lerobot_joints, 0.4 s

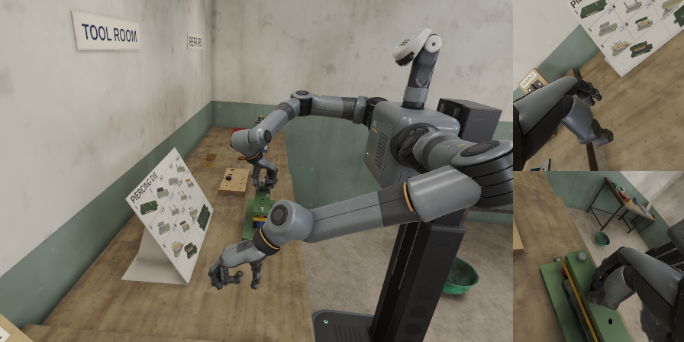R joints 86 35 -85 88 113 -106 -146, 496 -69 140, 0 5 -100, -81 -58 -3, 23, tips 17 24 124, 25 63 125, 6 65 125, -13 41 67. L joints 29 104 -61 120 46 -28 62, 520 420 113, 0 0 -100, -100 -4 0, 65, tips 17 -6 123, 27 -87 125, 6 -87 125, -13 -40 66. Torso joints 690. Base. Camera 451 976 633, 7 -92 -38, -99 -10 6
{"right_j1.pos": 86.3, "right_j2.pos": 35.0, "right_j3.pos": -85.5, "right_j4.pos": 88.2, "right_j5.pos": 113.3, "right_j6.pos": -105.7, "right_j7.pos": -146.2, "right_grip.pos": 24, "right_thumb_x.pos": 17.0, "right_thumb_y.pos": 24.3, "right_thumb_z.pos": 123.7, "right_index_x.pos": 24.9, "right_index_y.pos": 63.0, "right_index_z.pos": 125.2, "right_middle_x.pos": 5.6, "right_middle_y.pos": 64.6, "right_middle_z.pos": 125.2, "right_ring_x.pos": -13.1, "right_ring_y.pos": 40.6, "right_ring_z.pos": 66.9, "left_j1.pos": 29.1, "left_j2.pos": 104.1, "left_j3.pos": -61.4, "left_j4.pos": 119.6, "left_j5.pos": 45.9, "left_j6.pos": -27.6, "left_j7.pos": 62.4, "left_grip.pos": 68, "left_thumb_x.pos": 17.0, "left_thumb_y.pos": -5.8, "left_thumb_z.pos": 123.4, "left_index_x.pos": 27.3, "left_index_y.pos": -87.4, "left_index_z.pos": 124.8, "left_middle_x.pos": 5.6, "left_middle_y.pos": -87.3, "left_middle_z.pos": 124.8, "left_ring_x.pos": -13.1, "left_ring_y.pos": -40.2, "left_ring_z.pos": 66.4, "t1.pos": 689.8, "forward.pos": 0.0, "left.pos": 0.0, "turn_left.pos": 0.0}

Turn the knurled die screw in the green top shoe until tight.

{"right_j1.pos": 86.2, "right_j2.pos": 35.0, "right_j3.pos": -85.2, "right_j4.pos": 87.7, "right_j5.pos": 113.9, "right_j6.pos": -105.6, "right_j7.pos": -145.1, "right_grip.pos": 3, "right_thumb_x.pos": 22.0, "right_thumb_y.pos": 67.0, "right_thumb_z.pos": 105.6, "right_index_x.pos": 22.8, "right_index_y.pos": 40.5, "right_index_z.pos": 115.7, "right_middle_x.pos": 5.6, "right_middle_y.pos": 43.1, "right_middle_z.pos": 115.0, "right_ring_x.pos": -13.1, "right_ring_y.pos": 40.5, "right_ring_z.pos": 63.8, "left_j1.pos": 29.1, "left_j2.pos": 104.1, "left_j3.pos": -61.4, "left_j4.pos": 119.6, "left_j5.pos": 45.9, "left_j6.pos": -27.6, "left_j7.pos": 62.4, "left_grip.pos": 68, "left_thumb_x.pos": 16.9, "left_thumb_y.pos": -5.9, "left_thumb_z.pos": 123.5, "left_index_x.pos": 27.4, "left_index_y.pos": -87.2, "left_index_z.pos": 124.8, "left_middle_x.pos": 5.6, "left_middle_y.pos": -88.1, "left_middle_z.pos": 124.1, "left_ring_x.pos": -13.3, "left_ring_y.pos": -40.2, "left_ring_z.pos": 66.5, "t1.pos": 689.8, "forward.pos": 0.0, "left.pos": 0.0, "turn_left.pos": 0.0}
